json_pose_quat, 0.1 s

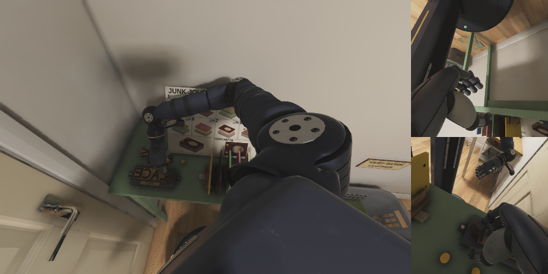R 398 -179 54, -17 -12 -98, -58 81 0, 25, tips 15 19 124, 15 74 125, 7 43 74, -10 41 65, -22 40 58. L 143 88 -29, 41 -91 5, 44 25 86, 50, tips 15 -14 124, 21 -79 125, 4 -79 125, -12 -80 122, -27 -82 109. Base. Head -49 54. Camera 98 -55 665, 39 -44 -81, -75 -66 0
{"right": {"position": [0.398, -0.179, 0.054], "rotation": [0.100, 0.303, -0.947, 0.030], "gripper": 0.025, "thumb": [0.015, 0.019, 0.124], "index": [0.015, 0.074, 0.125], "middle": [0.007, 0.043, 0.074], "ring": [-0.010, 0.041, 0.065], "little": [-0.022, 0.040, 0.058]}, "left": {"position": [0.143, 0.088, -0.029], "rotation": [0.724, 0.612, 0.315, -0.035], "gripper": 0.050, "thumb": [0.015, -0.014, 0.124], "index": [0.021, -0.079, 0.125], "middle": [0.004, -0.079, 0.125], "ring": [-0.012, -0.080, 0.122], "little": [-0.027, -0.082, 0.109]}, "base": [0.000, 0.000, 0.000], "head": [-0.854, 0.944]}

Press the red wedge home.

{"right": {"position": [0.398, -0.179, 0.045], "rotation": [0.100, 0.303, -0.947, 0.032], "thumb": [0.015, 0.018, 0.124], "little": [-0.022, 0.040, 0.059]}, "left": {"thumb": [0.015, -0.014, 0.125], "index": [0.021, -0.079, 0.126], "middle": [0.004, -0.078, 0.125]}, "head": [-0.853, 0.944]}
